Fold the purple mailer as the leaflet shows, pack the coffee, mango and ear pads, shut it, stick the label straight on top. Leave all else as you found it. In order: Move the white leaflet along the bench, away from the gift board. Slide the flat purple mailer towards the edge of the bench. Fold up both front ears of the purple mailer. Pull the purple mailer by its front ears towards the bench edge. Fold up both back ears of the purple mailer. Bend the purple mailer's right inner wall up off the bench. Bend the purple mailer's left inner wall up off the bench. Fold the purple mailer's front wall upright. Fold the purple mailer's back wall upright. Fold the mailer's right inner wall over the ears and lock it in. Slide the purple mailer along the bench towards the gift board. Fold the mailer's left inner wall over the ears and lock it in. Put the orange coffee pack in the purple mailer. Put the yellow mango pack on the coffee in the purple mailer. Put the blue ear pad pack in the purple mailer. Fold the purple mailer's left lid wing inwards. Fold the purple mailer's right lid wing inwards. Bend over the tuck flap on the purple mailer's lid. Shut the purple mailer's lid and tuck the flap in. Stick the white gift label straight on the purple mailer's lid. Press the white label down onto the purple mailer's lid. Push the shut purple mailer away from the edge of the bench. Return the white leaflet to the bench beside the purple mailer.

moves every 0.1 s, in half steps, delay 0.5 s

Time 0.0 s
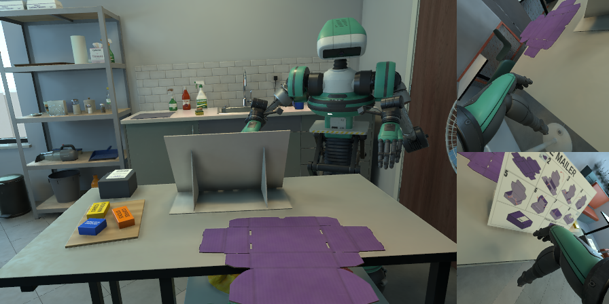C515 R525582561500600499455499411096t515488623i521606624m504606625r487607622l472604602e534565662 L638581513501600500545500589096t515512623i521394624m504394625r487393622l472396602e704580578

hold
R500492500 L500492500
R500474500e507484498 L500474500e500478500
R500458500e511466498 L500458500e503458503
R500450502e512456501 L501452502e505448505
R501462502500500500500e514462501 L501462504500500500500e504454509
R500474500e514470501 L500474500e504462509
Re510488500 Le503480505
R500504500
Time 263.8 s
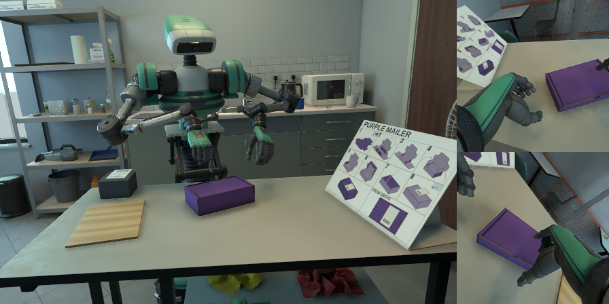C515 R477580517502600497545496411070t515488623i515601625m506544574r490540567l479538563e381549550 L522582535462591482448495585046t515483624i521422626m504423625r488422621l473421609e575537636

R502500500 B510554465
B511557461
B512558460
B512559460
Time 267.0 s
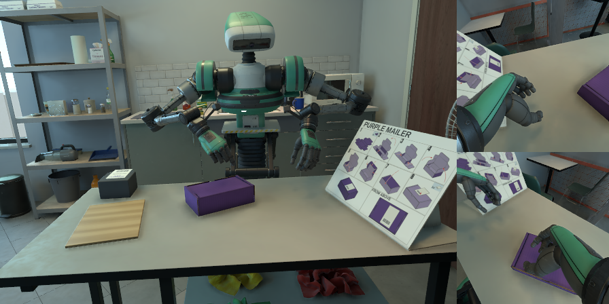C515 R497576519543586528547505412021t515521624i515571626m506544574r490540566l479539560e413544593 L560582514458591496479495598046t515483624i521422626m504423625r488422621l473421609e643537592

R415508529480516487500t500499501e493480572
R423506531484516490500e510514577
R424506533483516492500e526534580
R415506539482518496500
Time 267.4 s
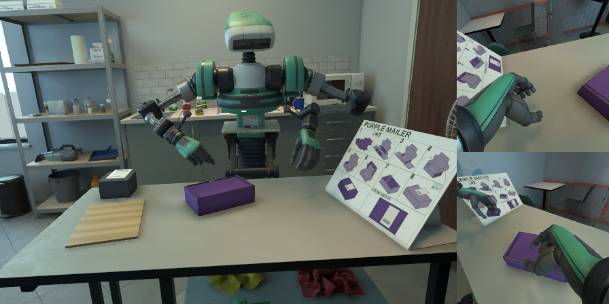C515 R478577521564575516541484410016t515524624i515567625m506544574r490540566l479539560e404538612 L560582514458591496479495598046t515483624i521422626m504423625r488422621l473421609e643537592

R406506548482520500500
R403506555481522502500
R406506558481522504500e553528579
R407506560482522506500e552520568
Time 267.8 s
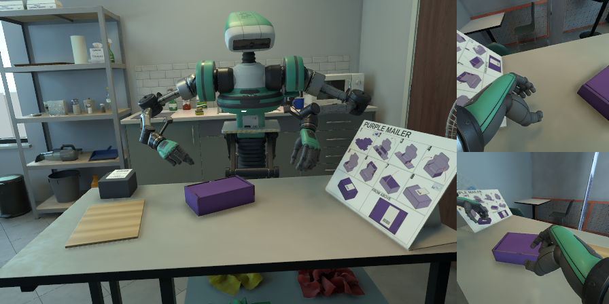C515 R458579526572570497527468409017t515524625i516569625m506544575r490540566l479539560e402534628 L560582514458591496479495598046t515483624i521422626m504423625r488422621l473421609e643537592

R409504561484522506500e552520558
R411504561486522509500e556524548
R413504563487524511500e563534540
R414504566487524513500
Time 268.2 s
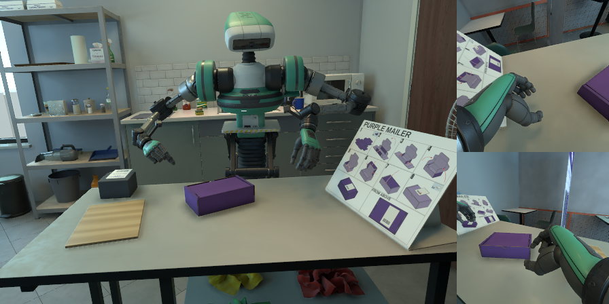C515 R438580535570568476513455412017t515524625i516569625m506544575r490540566l479539560e411541647 L560582514458591496479495598046t515483624i521422626m504423625r488422621l473421609e643537592

R416506566487522513500
R416514560488522518500
R413524553489524520500e528520503
R412528549489526522500e522520495
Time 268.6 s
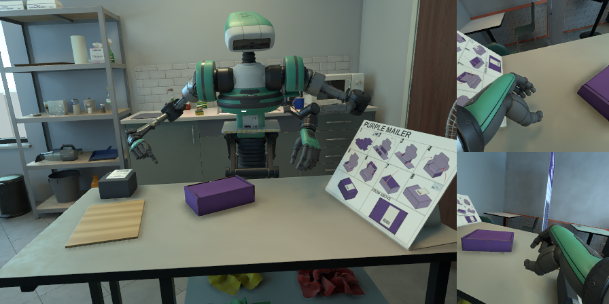C515 R417580547559567456501445417017t515524625i516569625m506544575r490540566l479539560e422546660 L560582514458591496479495598046t515483624i521422626m504423625r488422621l473421609e643537592

R420526543489524520500e517520490
R453516526493514513500
hold
hold
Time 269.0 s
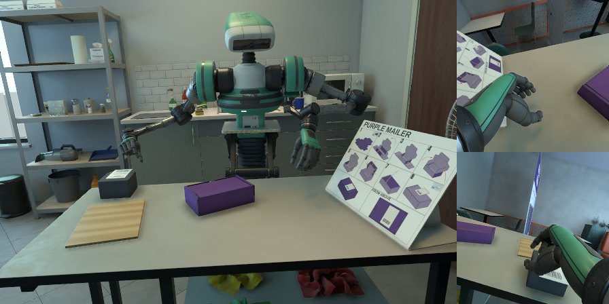C515 R398582560542568440493436423017t515524625i516569625m506544575r490540566l479539560e433551665 L560581514458591495479495598046t515483624i521422626m504423625r488422621l473421609e643537592

R502500499
hold
R501506496502502500500t500503500i499498501
R506524483502508499500t500506499i500498500m500500499r500500499l500500499
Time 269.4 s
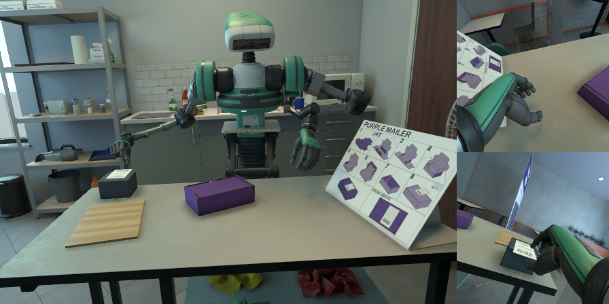C515 R381587569522567429491429430017t515524625i516569625m506544575r490540566l479539560e437555664 L560581514458591495479495598046t515483624i521422626m504423625r488422621l473421609e643537592

R511538470500512498500t501511498i501493498m500500497r500500497l500500498
R508528465500508500500t500502499i500497499m500500499r500501500l499500500
R504512468t500500501i500499501m500500501r500500501l500500501
R501502471t499500501i499500501
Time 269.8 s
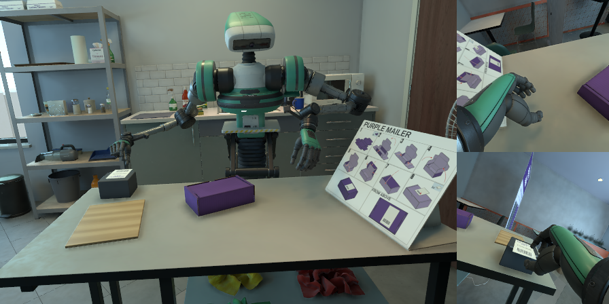C515 R381587569522568430491430430017t515524625i515569625m506544575r490540566l479539560e437555663 L560582514458591496479495598046t515483624i521422626m504423625r488422621l473421609e643537592

R501500478t500502501i500497501
R501500488t500505500i500495500
Rt500505500i500494500
Rt500505500i501494500
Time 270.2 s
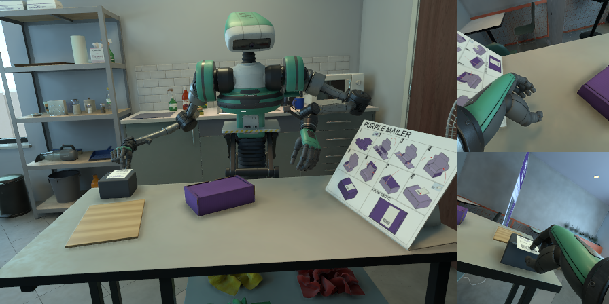C515 R383593562518568429486430430008t515531623i516564624m506544573r490540565l478539559e439559661 L560582514458591496479495598046t515483624i521422626m504423625r488422621l473421609e643537592

Rt500505500i501494500
Rt500505500i501494500
Rt500506499i500499499
Ri501494498
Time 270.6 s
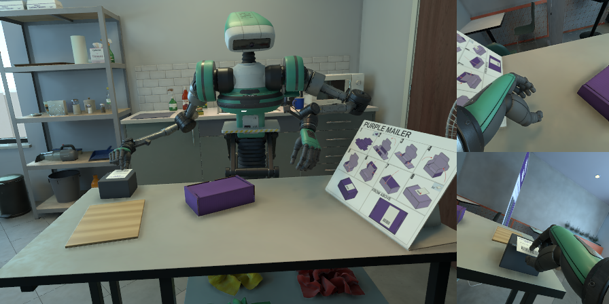C515 R383593558518568429486430430004t515534625i516561626m506544574r490540566l479539560e438560659 L560582514458591495479495598046t515483624i521422626m504423625r488422621l473421609e643537592

Rt501509496i502489496m500500498r500500498l500500498
Rt501509496i502488496m500500497r500500497
Rt501509497m500500497r500500497l501500497
Rt500508498i501490497m500500497r500500497
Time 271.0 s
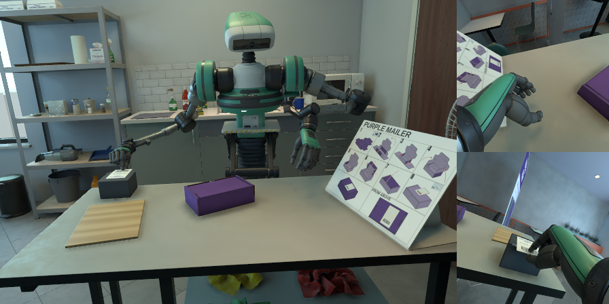C515 R383593559518568429486430430000t515536625i516557627m506544574r490540566l479539560e438560659 L560581514458591495479495598046t515483624i521422626m504423625r488422621l473421609e643537592

Ri501490497m500500497r500501498l500501498
Rt501510497i502489496m500500497r500501498l500501498
Rt501511497i502488496m500500497r500501498l500501498
R500498500t501512496i502487495m500500497r500501498l500501498
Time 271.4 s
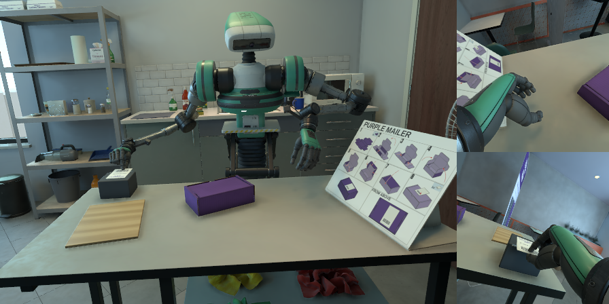C515 R383593558518568429486430430000t515539624i517556626m506544572r490540564l479539558e438560659 L560582514458591495479495598046t515483624i521422626m504423625r488422621l473421609e643537592

R501482504t501513496i502485495r500501498l500501498
R500466510t502513495i503484494m500501498r499501498l500501498e495480521
R500450516
R501440521t501509497i501488495m500501498r500501498l500500498
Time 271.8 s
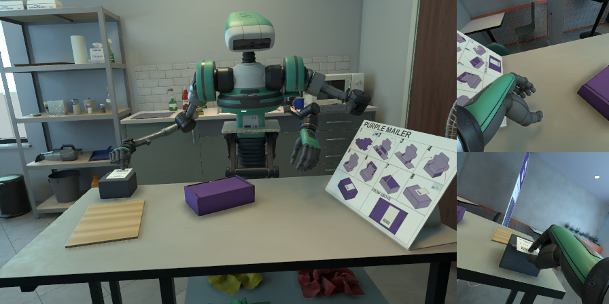C515 R383593559518568429486430430000t515539625i517555626m506544568r490541561l479540555e438560659 L560582514458591495479495598046t515483624i521422626m504423625r488422621l473421609e643537592

R502436519t500504499i499493497m500500498r500501498
R500434518t501503499i500494498m500500499
R500432516m500500501r500500501l501500501e495470528
R500438516i501494498e499478520
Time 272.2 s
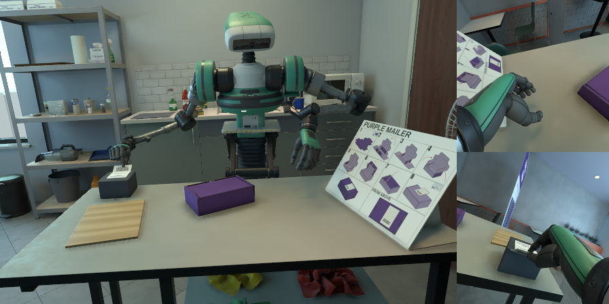C515 R383588560518568429486430430000t516543624i518553626m506545565r490542558l478541553e437558661 L560582514458591496479495598046t515483624i521422626m504423625r488422621l473421609e643537592

R500462510e502494507
Rm500499501
hold
hold
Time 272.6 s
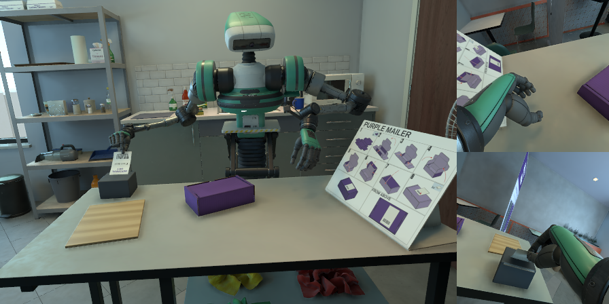C515 R383574564518568429486430430000t515542624i516553625m506545563r490543557l478541551e438553667 L560582514458591496479495598046t515483624i521422626m504423625r488422621l473421609e643537592

hold
hold
R525496471500490500500
R551492440502480499500
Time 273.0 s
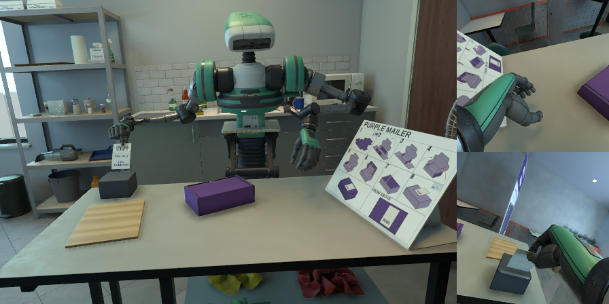C515 R383567566518568429486430430000t515541624i517552625m506544565r490543558l479541552e438550670 L560582514458591495479495598046t515483624i521422626m504423625r488422621l473421609e643537592

R562490429502476499500
R562492429502476500500e461494474
R560490430502478500500e457492471
R561490432502478499500t502506498i501493497e457492465
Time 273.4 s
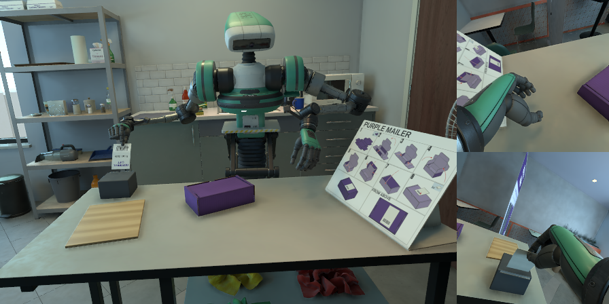C515 R383567565518568429487430430000t515541624i517552625m506544565r490543558l479541552e438550669 L560582514458591495479495598046t515483624i521422626m504423625r488422621l473421609e643537592

R565492435502480499500t502507498i501492497m500501499r500500499e463496466
R568492438500484500500t502506498i501493497l500500499e467496465
R574496442500486500500t502507498i501492497m500501498r500500498e472496471
R577494444502488500500t502508497i502490496
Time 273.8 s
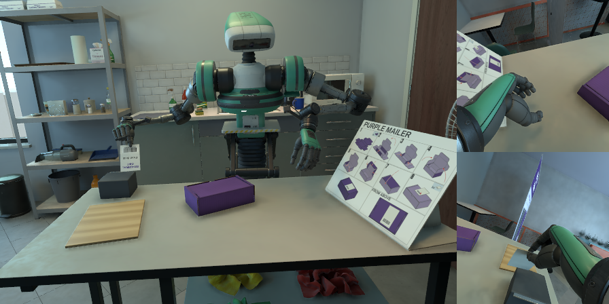C515 R397565550531569435499431427000t515541624i517552625m506544565r490543558l479541552e431550665 L560582514458591496479495598046t515483624i521422626m504423625r488422621l473421609e643537592

R576496448502488500500t502509497i502489496
R576494448502488500500t502511496i502487495
R577494446502490500500e467486457
R577496446500490500500r499501499e465482450
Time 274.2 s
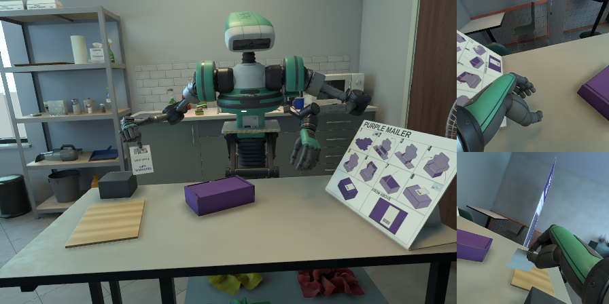C515 R412564536540569440509432427000t515542624i516553625m506545564r490542557l479541552e422548657 L560582514458591496479495598046t515483624i521422626m504423625r488422621l473421609e643537592

R576496448500490500500t503511496
R578496451500490500500
R582498460500496500500
R586504467498502500500
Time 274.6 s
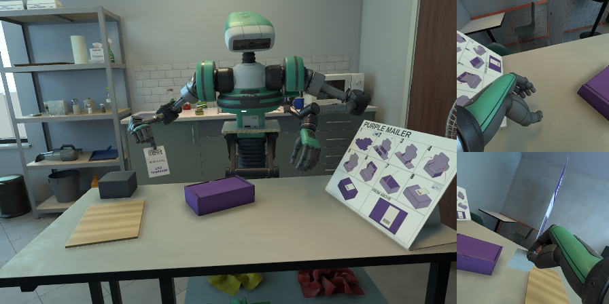C515 R429563524546571446516433427000t515542624i517552625m506545563r490542556l479541551e416547650 L560582514458591495479495598046t515483624i521422626m504423625r488422621l473421609e643537592

R589504472496506499500e473468450
R589504472496506499500
R575504477496506499500
R560502479
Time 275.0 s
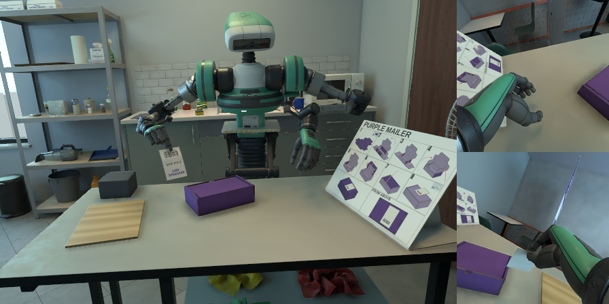C515 R446562513550571449522434428000t515542624i517552625m506545563r489543556l478541551e409543638 L560582514458591495479495598046t515483624i521422626m504423625r488422621l473421609e643537592

R554502482496504499500e490468438
R556502480496506501500e501492443
R569506477t502510496i502488495
R560506481500502500500t503511496i503487495
